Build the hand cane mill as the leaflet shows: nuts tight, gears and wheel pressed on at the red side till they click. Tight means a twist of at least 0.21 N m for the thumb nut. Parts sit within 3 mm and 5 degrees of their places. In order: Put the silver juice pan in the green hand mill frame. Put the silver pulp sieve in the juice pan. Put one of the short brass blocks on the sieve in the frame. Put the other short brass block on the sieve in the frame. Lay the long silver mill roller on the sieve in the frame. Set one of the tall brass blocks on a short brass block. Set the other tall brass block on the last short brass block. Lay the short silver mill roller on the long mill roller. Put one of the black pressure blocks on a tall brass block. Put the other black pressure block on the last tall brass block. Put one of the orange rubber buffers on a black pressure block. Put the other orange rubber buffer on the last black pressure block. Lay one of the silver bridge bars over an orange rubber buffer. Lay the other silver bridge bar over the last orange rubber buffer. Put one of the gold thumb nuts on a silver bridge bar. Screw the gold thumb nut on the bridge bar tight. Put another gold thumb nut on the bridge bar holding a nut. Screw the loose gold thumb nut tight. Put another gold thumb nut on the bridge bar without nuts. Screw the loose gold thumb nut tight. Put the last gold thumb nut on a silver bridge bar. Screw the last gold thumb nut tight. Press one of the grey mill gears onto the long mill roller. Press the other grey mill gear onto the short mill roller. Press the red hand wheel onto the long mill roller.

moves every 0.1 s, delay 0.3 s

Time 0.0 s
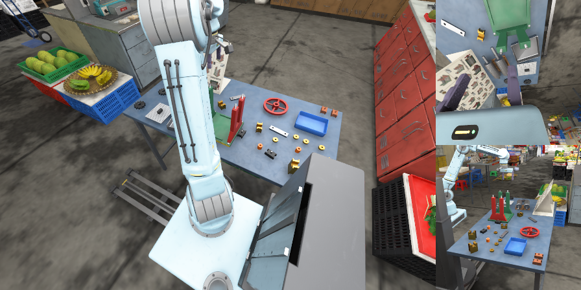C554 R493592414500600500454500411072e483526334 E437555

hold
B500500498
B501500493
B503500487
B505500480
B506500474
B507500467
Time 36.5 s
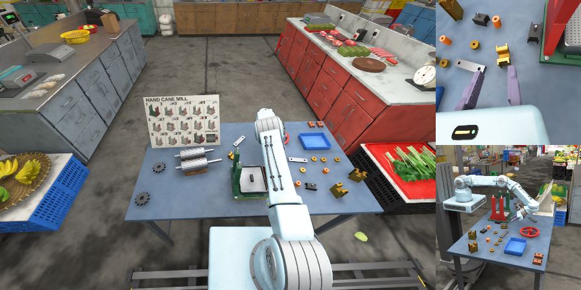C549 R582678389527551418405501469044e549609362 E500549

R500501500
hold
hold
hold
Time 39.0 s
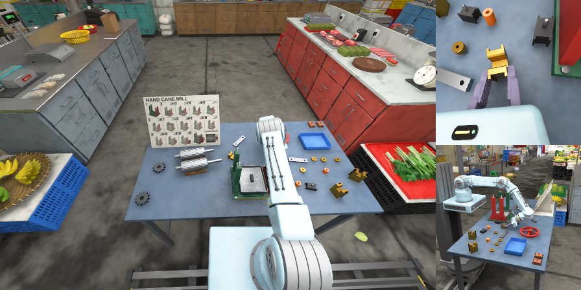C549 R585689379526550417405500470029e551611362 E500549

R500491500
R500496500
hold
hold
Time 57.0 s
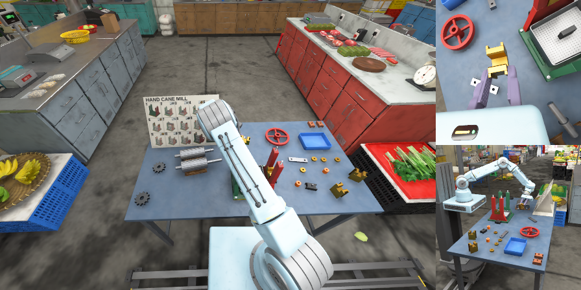C549 R532659396574563476468502405029e500580343 E500549

R488447466499540502500
R484458454496539500500
R481476444494538499500
R480494440493535498500e497475478
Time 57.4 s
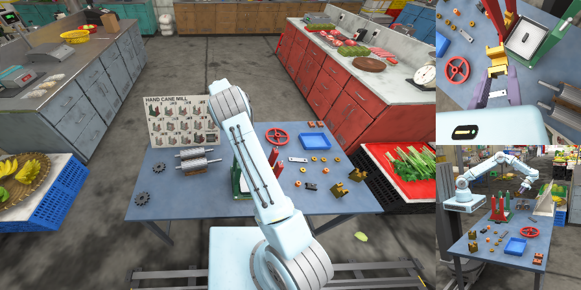C549 R529633387547569445423501436029e508568341 E500549

R483509449492527498500e490487485
R487518465493519498500e489499494
R493520482496511498500
R497517493
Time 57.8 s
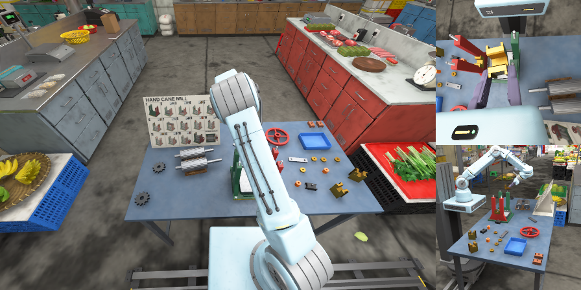C549 R521625364512563423401499484029e510555333 E500549

R500509499
hold
R500500500
hold
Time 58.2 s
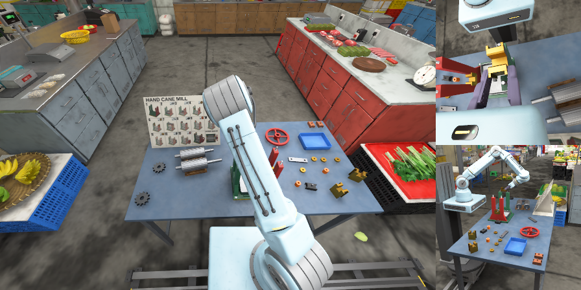C549 R518633357502559419400500497029e506556331 E500549

R500500500
R500499499499501500500
hold
R500500500
hold
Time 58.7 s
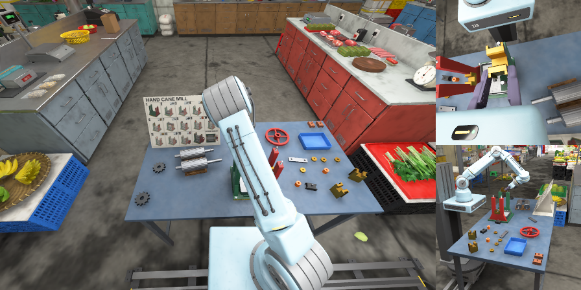C549 R518633357503559419400500497029e506557332 E500549

R500504500499501500500
R500509499499503500500
R500513499
R500515499
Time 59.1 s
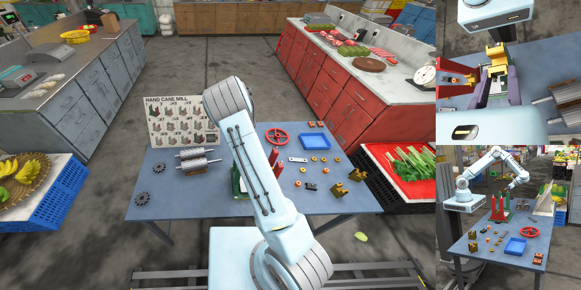C549 R518634357502558419400500498029e506557332 E500549

R500523500
R500531500
R500538500e488527512
R500540500e487530512
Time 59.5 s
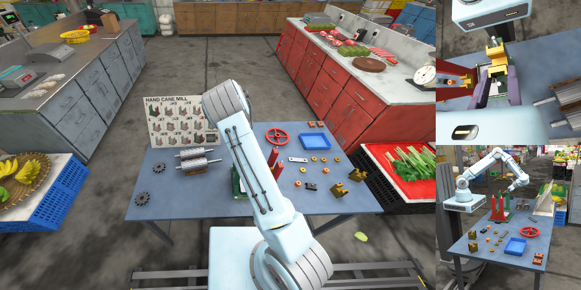C549 R518640357500558419400500500029e505560334 E500549

R500540500
R500539500
R500533500
R500524500
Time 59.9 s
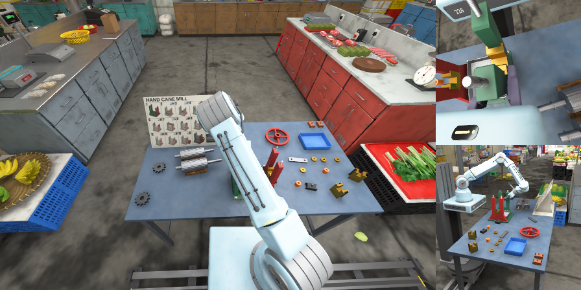C549 R518656357499558418400500500029e501571339 E500549

R501516500
R500510500
R500505500
hold
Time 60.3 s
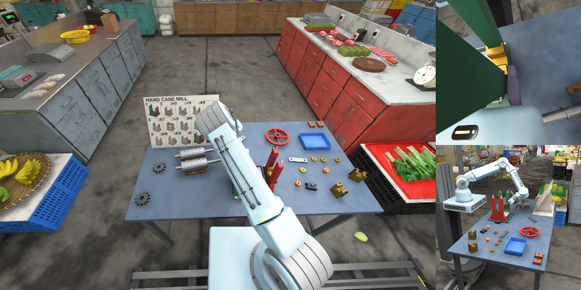C549 R518670357499558418400500500029e499582344 E500549

hold
R500501500500500500514
R500501500500500500507
hold
hold
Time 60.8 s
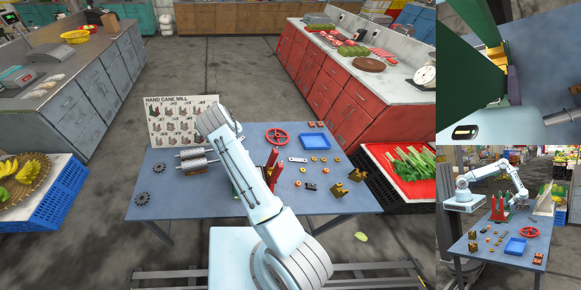C549 R518672357499558418400500500029e499584344 E500549

hold
hold
R499499500
hold
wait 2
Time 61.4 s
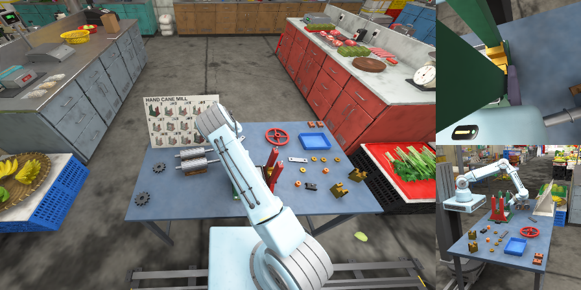C549 R518672357499558418400500500036e499584344 E500549

R500497511e501504502
R500494521
R500493525
R499493523
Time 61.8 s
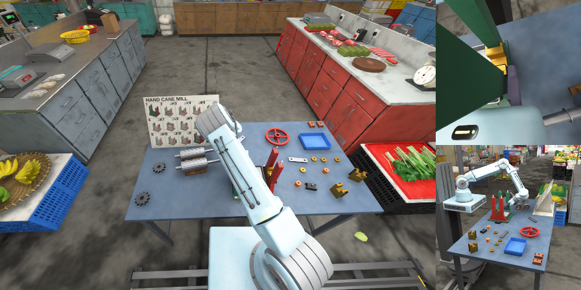C549 R518671357499558418400500501036e499584344 E500549

R499495517
R499498510
R500499504
hold
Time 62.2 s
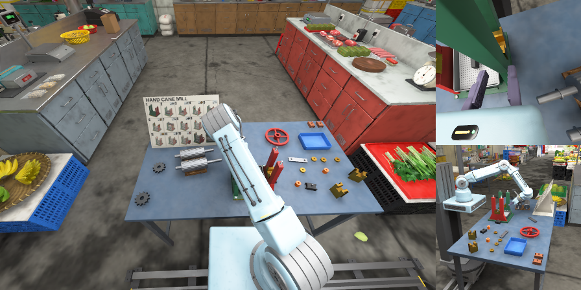C549 R518668367500558418400500500036e503586347 E500549

hold
hold
Re506496501
Re513493503
Re517491504
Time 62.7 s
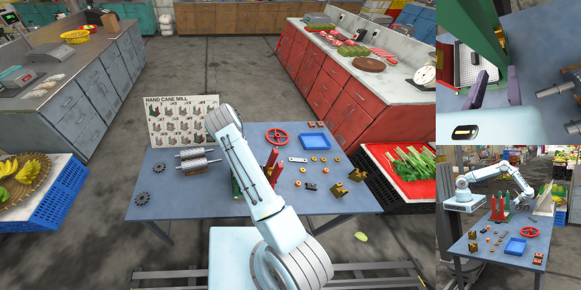C549 R518668369499558418400500500036e504587349 E500549

Re518491504
Re520492505
Re518494504
hold
